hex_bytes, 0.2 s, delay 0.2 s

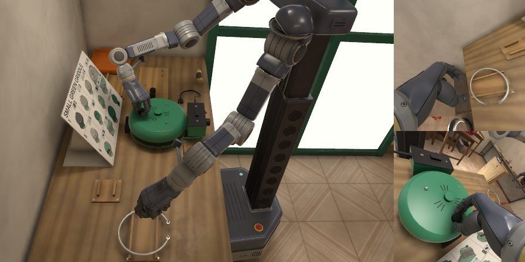R -154 968 1118, -1 100 0, 74 1 -68, 23, tips 13 26 125, 24 64 126, 7 64 125, -10 43 56, -22 42 51. L -53 884 581, 0 100 0, 95 0 32, 42, tips 15 -18 124, 23 -75 126, 6 -75 125, -10 -40 66, -21 -39 60. Base. Camera 1092, 5 69 72, 100 -8 0

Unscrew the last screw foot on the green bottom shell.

7FF805801802805D0FABE80B80E8008008167FF7F282E7F68047F98398087E7840800800800800800800901800800800800800800800800800800800800800800800800800800
